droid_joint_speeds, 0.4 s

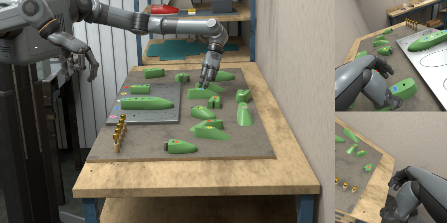R joints 25 85 -11 119 83 -67 18, 560 -319 289, 1 0 -100, 93 36 1, 55, tips 17 10 124, 27 82 125, 6 82 124, -13 41 66. L joints 34 61 -23 63 107 -87 -54, 552 420 79, -28 -19 -94, -56 83 0, 59, tips 17 -9 124, 27 -84 125, 6 -85 125, -13 -40 67. Torso joints 715. Base. Camera 1510 -1319 634, -52 79 -32, 84 53 -4

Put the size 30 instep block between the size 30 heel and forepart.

[0.01, 0.00, -0.01, 0.00, 0.00, 0.00, 0.00, 0.43, 0.000, 0.000, 0.000, 0.000, 0.000, 0.000, 0.000, 0.000, 0.000, 0.000, 0.000, 0.000, 0.00, -0.06, -0.02, -0.09, -0.03, 0.02, -0.05, 0.39, 0.000, 0.000, 0.000, 0.000, 0.000, 0.000, 0.000, 0.000, 0.000, 0.000, 0.000, 0.000, 0.000, 0.000, 0.000, 0.000]
